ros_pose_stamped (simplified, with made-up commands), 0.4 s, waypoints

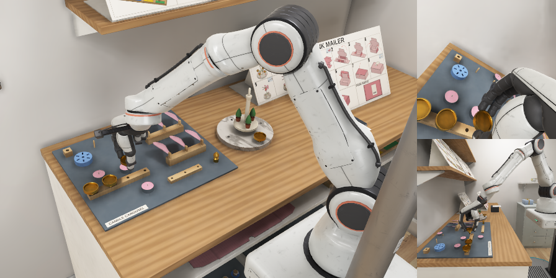R 681 225 99, 2 -1 -100, 98 -19 2, 37, tips 21 36 176, 34 94 178, 8 95 178, -14 58 82, -30 58 75. Base. Camera -215 617 898, 63 -49 -60, -59 -80 4
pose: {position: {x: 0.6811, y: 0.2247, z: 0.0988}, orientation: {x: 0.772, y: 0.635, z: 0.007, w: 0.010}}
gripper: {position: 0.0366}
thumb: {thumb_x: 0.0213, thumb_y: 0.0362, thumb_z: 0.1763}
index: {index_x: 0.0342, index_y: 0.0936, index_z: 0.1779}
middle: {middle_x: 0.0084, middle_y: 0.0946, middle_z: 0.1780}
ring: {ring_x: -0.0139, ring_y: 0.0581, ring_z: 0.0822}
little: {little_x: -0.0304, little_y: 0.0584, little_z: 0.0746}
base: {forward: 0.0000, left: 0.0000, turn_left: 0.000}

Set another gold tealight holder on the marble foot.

pose: {position: {x: 0.7141, y: 0.1492, z: 0.1567}, orientation: {x: 0.775, y: 0.632, z: 0.009, w: 0.012}}
gripper: {position: 0.0222}
thumb: {thumb_x: 0.0224, thumb_y: 0.0477, thumb_z: 0.1740}
index: {index_x: 0.0333, index_y: 0.0876, index_z: 0.1769}
middle: {middle_x: 0.0091, middle_y: 0.0893, middle_z: 0.1764}
ring: {ring_x: -0.0145, ring_y: 0.0597, ring_z: 0.0800}
little: {little_x: -0.0303, little_y: 0.0592, little_z: 0.0722}
base: {forward: 0.0006, left: -0.0002, turn_left: 0.000}
